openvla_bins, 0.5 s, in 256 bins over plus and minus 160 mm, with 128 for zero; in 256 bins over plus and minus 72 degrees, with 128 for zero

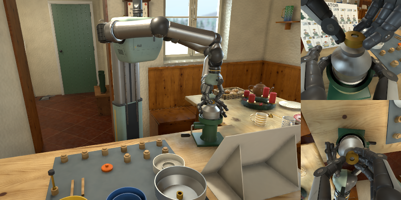R 331 -1 1149, 1 96 28, -98 6 -17, 30, tips 0 -22 144, 23 16 144, 0 26 147, -23 16 144. L 331 64 1173, -10 61 -78, -99 -3 11, 84, tips 0 52 145, 23 -78 145, 0 -49 147, -23 -78 145. Base. Camera 607, -2 -95 -31

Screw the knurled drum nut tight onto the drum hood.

128 129 128 129 229 158 31 128 126 129 128 128 129 128 126 128 128 128 128 128 128 128 128 128 128 139 128 128 128 128 128 128 128 128 128 128 128 128 128 128 128
